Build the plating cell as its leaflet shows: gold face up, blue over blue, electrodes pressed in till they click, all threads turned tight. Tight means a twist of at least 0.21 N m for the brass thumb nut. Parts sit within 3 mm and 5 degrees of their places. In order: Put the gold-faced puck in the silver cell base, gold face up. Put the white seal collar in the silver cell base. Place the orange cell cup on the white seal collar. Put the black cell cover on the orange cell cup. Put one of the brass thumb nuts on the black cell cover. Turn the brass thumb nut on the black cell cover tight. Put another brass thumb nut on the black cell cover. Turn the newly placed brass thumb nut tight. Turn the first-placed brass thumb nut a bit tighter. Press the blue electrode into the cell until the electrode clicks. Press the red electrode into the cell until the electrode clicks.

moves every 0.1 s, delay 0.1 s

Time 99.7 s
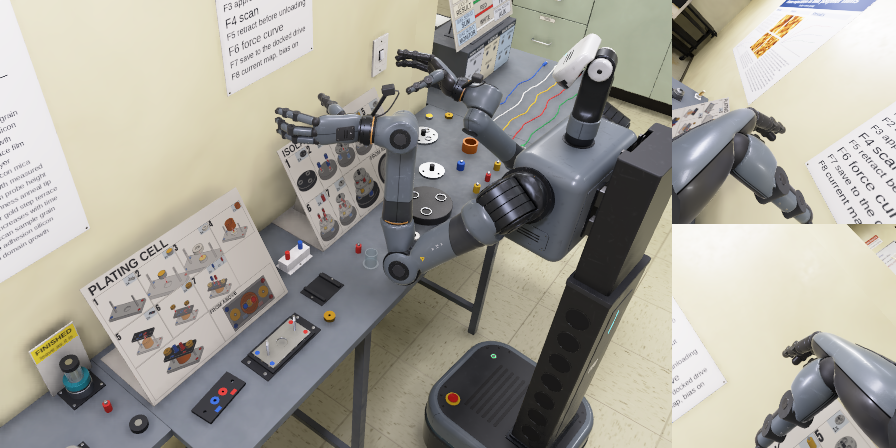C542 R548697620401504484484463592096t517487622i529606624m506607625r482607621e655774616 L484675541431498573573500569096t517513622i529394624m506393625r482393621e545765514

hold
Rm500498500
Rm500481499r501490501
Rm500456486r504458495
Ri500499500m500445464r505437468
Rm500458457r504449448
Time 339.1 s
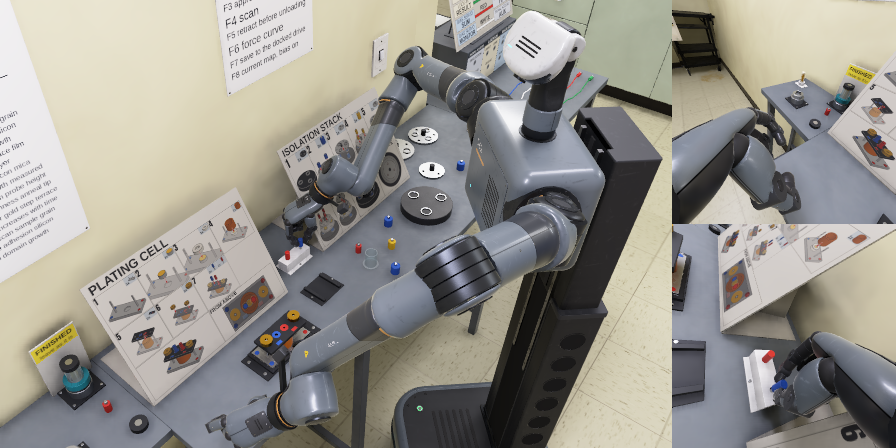C542 R480776547501600500401501483000t515534623i524556624m506544564r487541557e554688616 L456760408472577558582488556023t517481608i526427609m506456575r487459567e542650393

R507470483500497500500e497485500
R513479466500493500500
R513490455500494500500
R510497449
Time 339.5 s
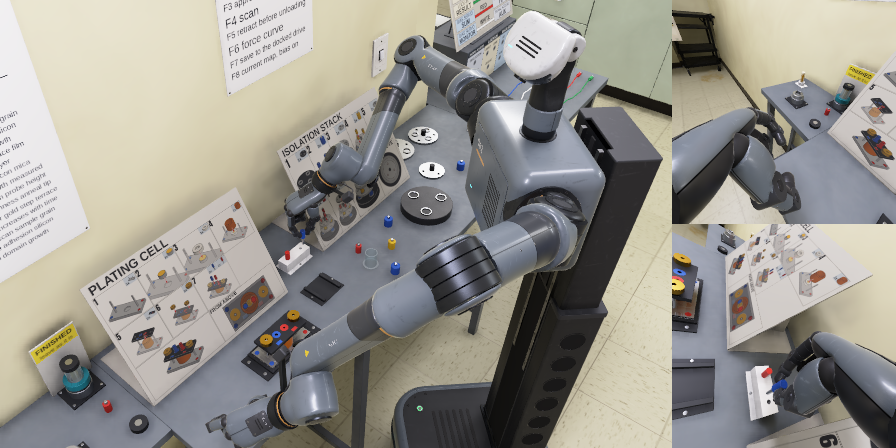C542 R483765537500600500403500477000t515534623i524556624m506545563r486543556e551686615 L456760408472577558582488556023t517481608i526427609m506456575r487459567e542650393

R505499446500502500500
R500498447500505500500e464529467
R491494450500509500500e462524461
R482491453500512500500e463520456
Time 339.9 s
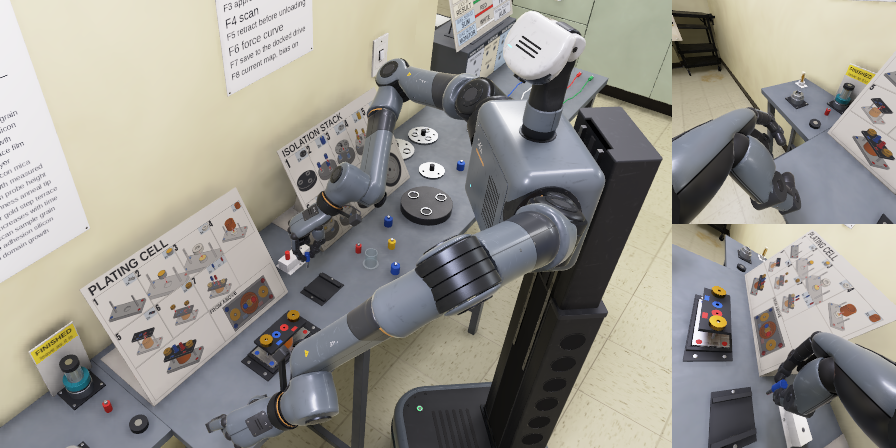C542 R485764514501600500402501481000t515534623i524556624m506545563r486543556e535699601 L456760408472577558582488556023t517481608i526427609m506456575r487459567e542650393

R474489456500512500500
R470489458500512500500
R474493457500513500500t506514496i499486495
R482497453500515501500
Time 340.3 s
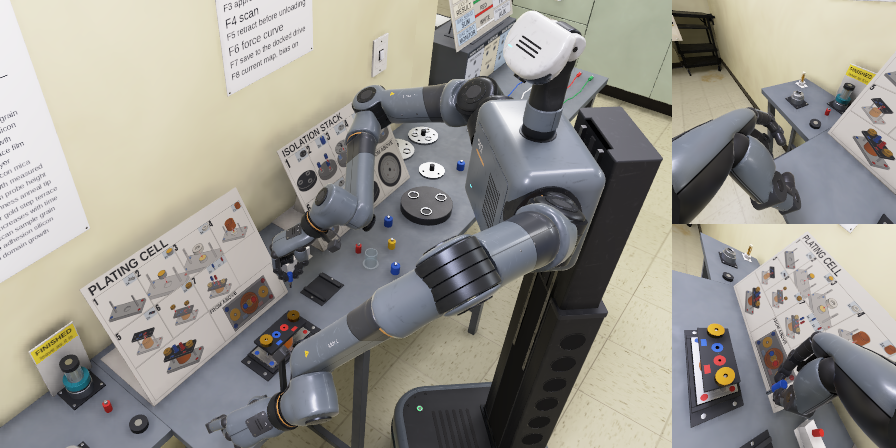C542 R473760495501600500400501500000t515534623i524556624m506545563r486543556e522705579 L456760408472577558582488556023t517481608i526427609m506456575r487459567e542650393

R491501453500517501500e483508440
R497504457500518501500
R500509466500516501500
R501513476500513500500
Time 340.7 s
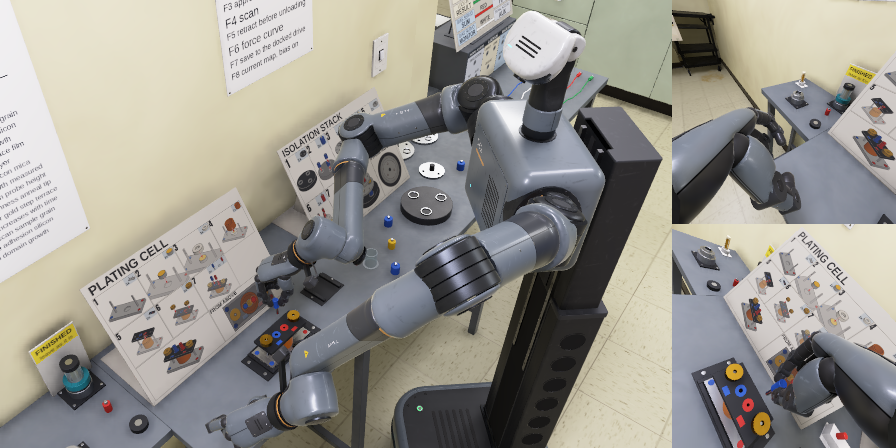C542 R469761475501600501403500526000t517534623i524557625m506545563r486543556e517709554 L456760408472577558582488556023t517481608i526427609m506456575r487459567e542650393

R500513489500507500500
R500512498500502501500
R500508501
hold
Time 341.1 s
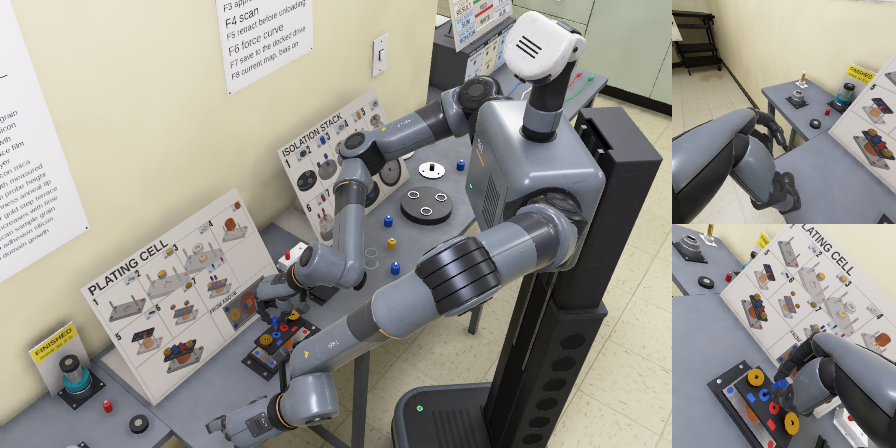C542 R469766470500600501406500535000t518534623i524557625m506545563r486543556e518711549 L456760408472577558582488556023t517481608i526427609m506456575r487459567e542650393

hold
hold
R500501500
R500502500
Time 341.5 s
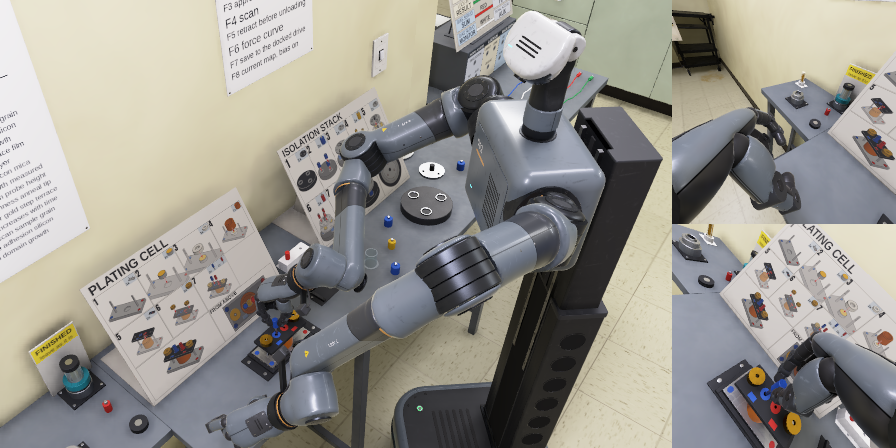C542 R469767470500600501406500535000t518534623i524557625m506545563r486543556e519711549 L456760408472577558582488556023t517481608i526427609m506456575r487459567e542650393

R499503500
R499504500t503514495
R500504500
R500503501
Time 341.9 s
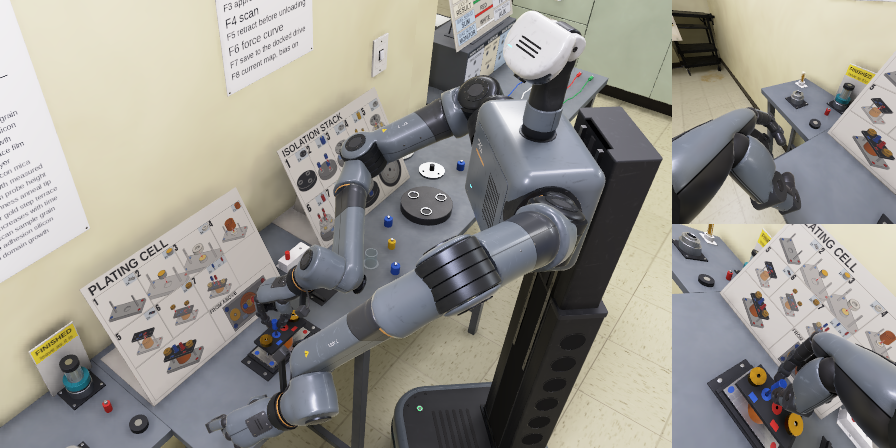C542 R469768470500600501406500534000t517534623i524557625m506545563r486543556e519712548 L456760408472577558582488556023t517481608i526427609m506456575r487459567e542650393

R500502501
hold
hold
hold
R501501500t503520492i498479489m500500501
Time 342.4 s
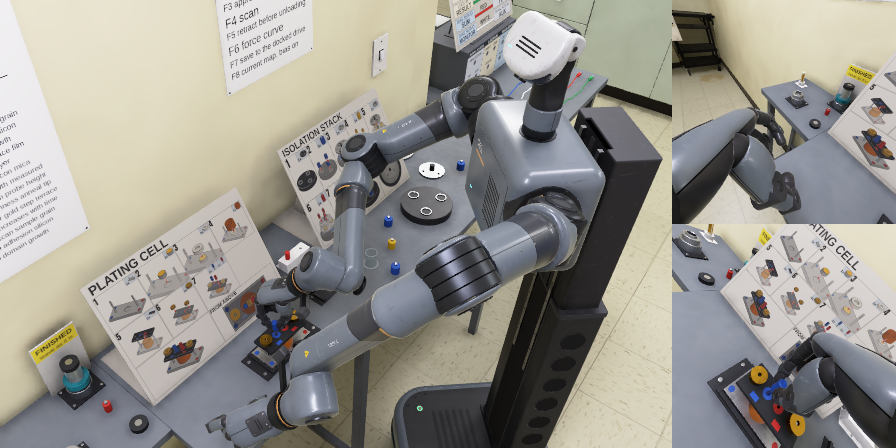C542 R469769471500600501406500534000t517534623i524557625m506545563r486543556e519712548 L456760408472577558582488556023t517481608i526427609m506456575r487459567e542650393

R501504500t504523491i498476488
R501508500t505524491i498475488
R501510500i498476488
R501511500
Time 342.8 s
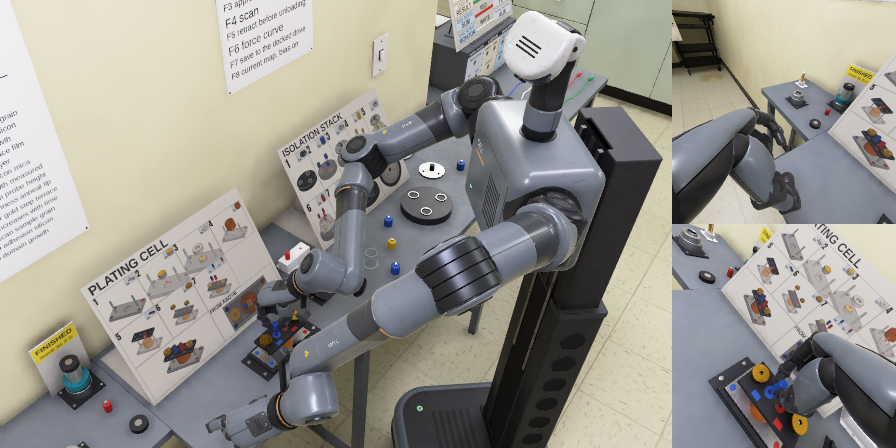C542 R469771471500600501406500535000t515535623i524556624m506545564r486543556e520713548 L456760408472577558582488556023t517481608i526427609m506456575r487459567e542650393

R501510500t507524490e500500499
R501507500
R501505501
R500506501
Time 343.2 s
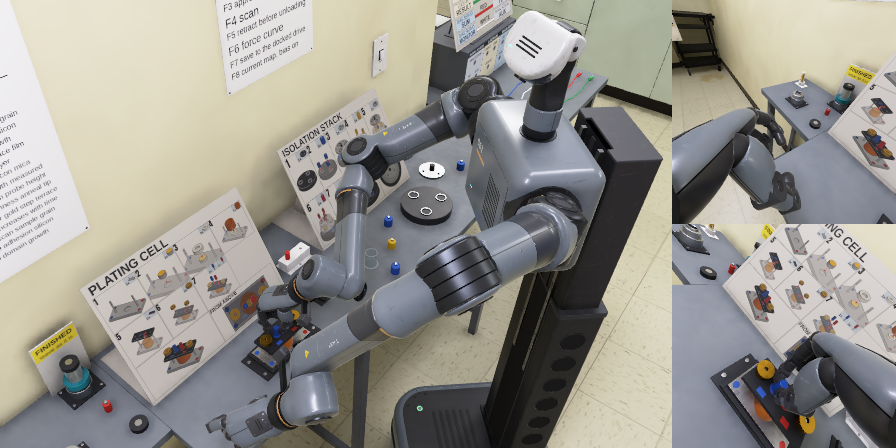C542 R469774470499600501406499535000t515535623i524556625m506545564r486543556e520713548 L457760408472577558582488556023t517481608i526427609m506456575r487459567e542650393

hold
hold
hold
R501507501
R501509502
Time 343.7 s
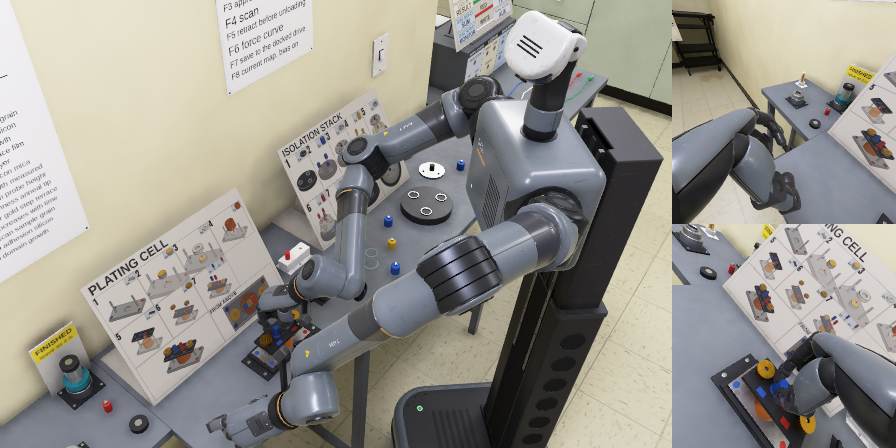C542 R469774470499600500406499535000t515535623i524556624m506545564r486543556e520713548 L457760408472577558582488556023t517481608i526427609m506456575r487459567e542650393

R501511502
R501511503
R501511503t504523491m500500499
hold
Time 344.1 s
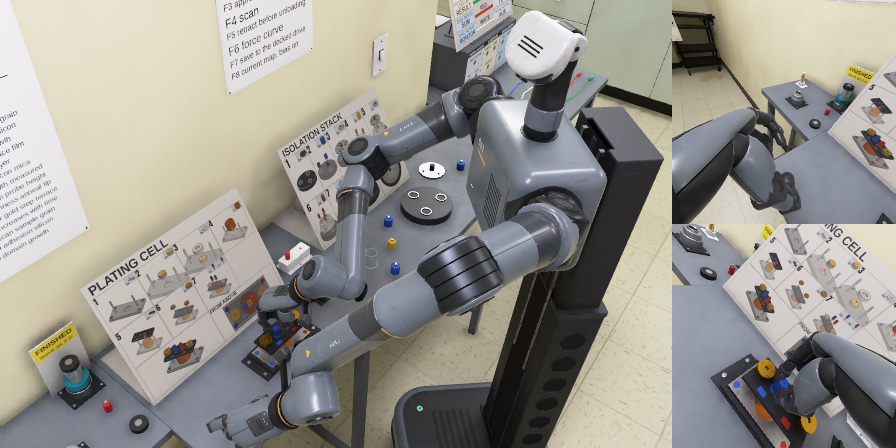C542 R469774470499600500406499534000t515535623i524556624m506545564r486543556e520713548 L457760408472577558582488556023t517481608i526427609m506456575r487459567e542650393

hold
R501509503
R501507503
R501504502
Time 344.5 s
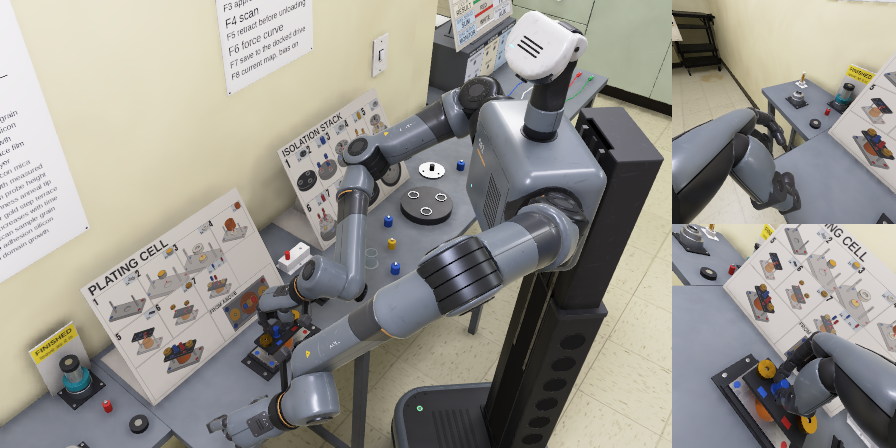C542 R469774470499600500406499534000t514536622i524555624m506545563r486543556e520713548 L457760408472577558582488556023t517481608i526427609m506456575r487459567e542650393

R501500502
R501498501
R501497501
hold
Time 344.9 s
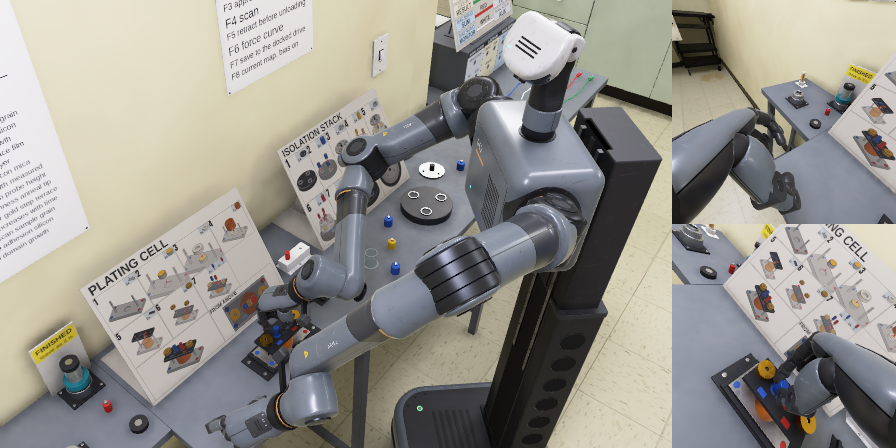C542 R469774470500600501406500535000t513535622i524555624m506545563r486543556e520713548 L456760408472577558582487556023t517481608i526427609m506456575r487459567e542650393

hold
Rt505518494i499482492
Rt502506499i500494498
Rt500499500i500501500
Rt500499500i500501500
Rt500499499i500501499
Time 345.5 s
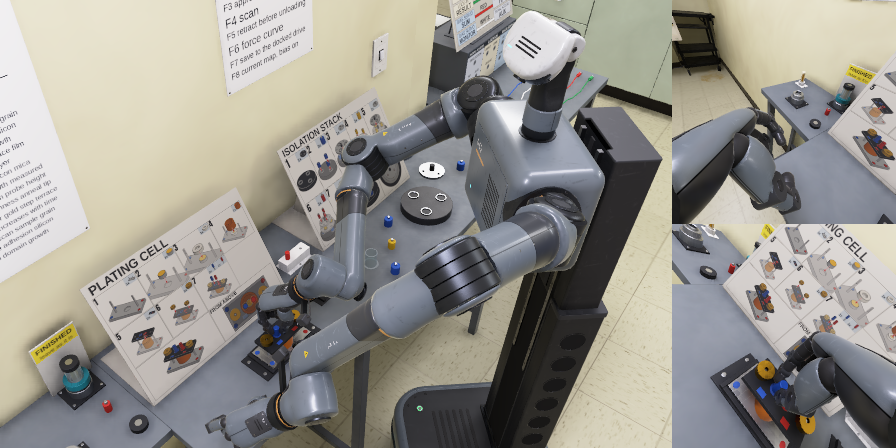C542 R469774470500600501406500534001t513534623i524557625m506545563r486543556e520713548 L456760408472577558582488556023t517481608i526427609m506456575r487459567e542650393

Rt500498499i500501499
Rt501494500i501505500m500500502r500499502
Rt502492501i501510500m500499506r500499505
Rt503494501i501508500m500500506r500499505
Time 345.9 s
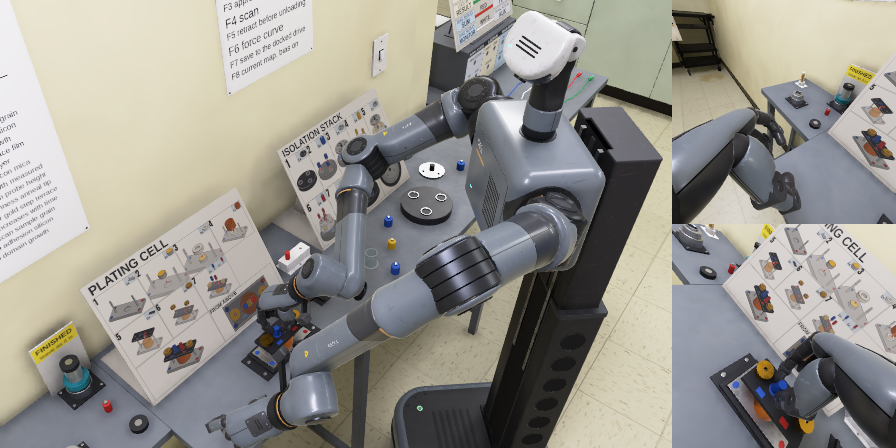C542 R469773470500600501406500534007t514530623i525561624m506545564r486542557e520713548 L456760408472577558582488556023t517481608i526427609m506456575r487459567e542650393

Rm500500506r500499505
R500499500m500500506r500499505
R500495500r500499505
R500488501m500499503
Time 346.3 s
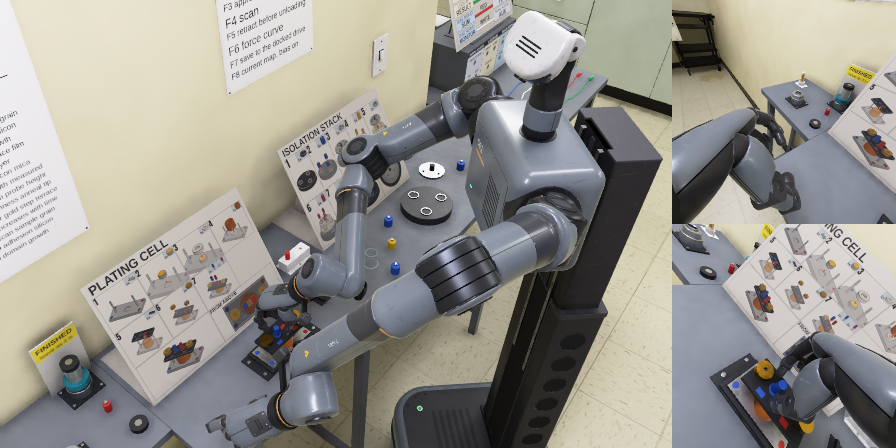C542 R469773470500600501406500534014t516525623i525568624m506544572r487541564e519713548 L456760408472577558582488556023t517481608i526427609m506456575r487459567e542650393

R500479506500499500500m500500502
R501473513500497500500m500500501
R506478527500494500500e498491535
R513488539500493500500e503493548
